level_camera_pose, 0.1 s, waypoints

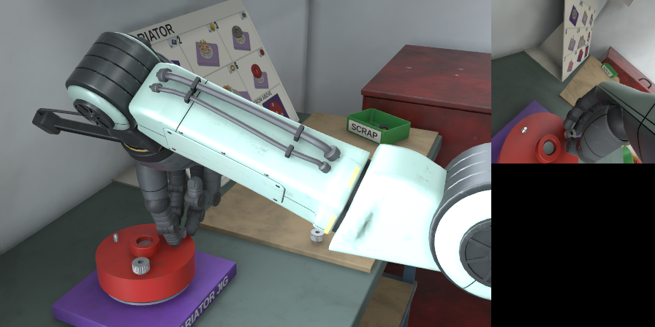R -88 386 621, 0 100 1, 38 0 93, 11, tips 15 42 148, 32 71 150, 8 73 151, -13 50 70. Camera 1278, 0 43 90, 100 0 0
R478597405500600501538500593011t500500500i500500500m500500500r500500500

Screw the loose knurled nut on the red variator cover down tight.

R478596405500600500526500597011t500499500i500500499m500501500
